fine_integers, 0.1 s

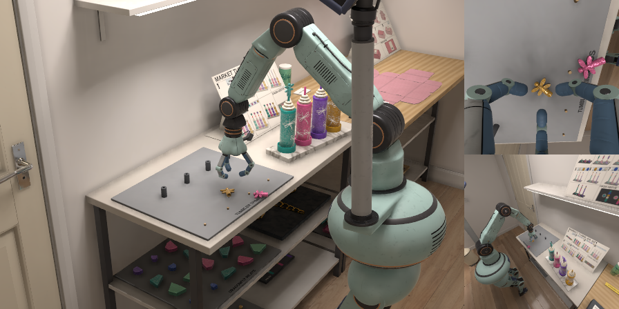R 478 30 70, 1 4 -100, -83 56 1, 48, tips 0 -32 133, 28 16 132, -28 16 133. Base. Camera -618 1521 1057, 53 -72 -44, -81 -59 0
47760,2999,7038,-14582,27504,481,4826,0,-3218,13273,2784,1573,13247,-2780,1634,13259,0,0,0

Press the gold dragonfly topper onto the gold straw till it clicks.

47870,4654,4837,-17293,26193,60,4828,0,-3221,13265,2795,1572,13238,-2787,1646,13253,-2,0,0
